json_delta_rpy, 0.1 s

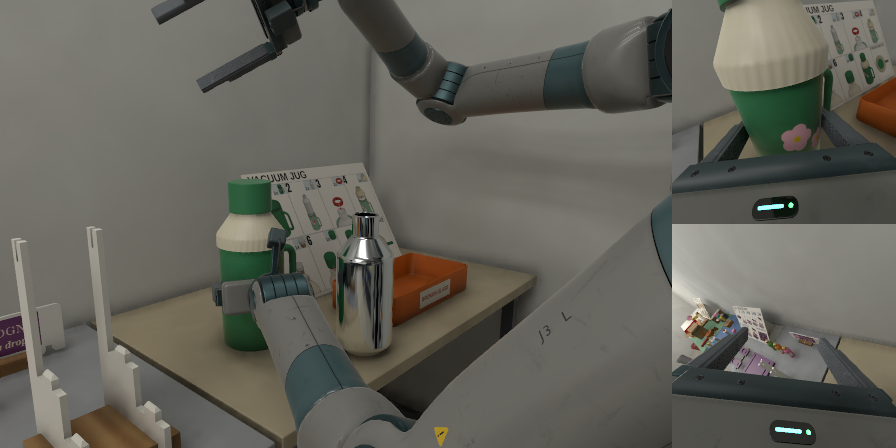R 738 -150 480, 77 42 -48, 7 -80 -59, 128. L 705 -258 91, 59 -77 -24, -80 -61 0, 109. Camera 295 502 387, 31 -93 -21, -95 -31 0

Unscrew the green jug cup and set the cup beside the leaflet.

{"right": {"position": {"x": -22.3, "y": -0.4, "z": -1.4}, "rotation": {"roll": -1.5, "pitch": 4.7, "yaw": 1.9}}, "left": {"grip": 0.77}}
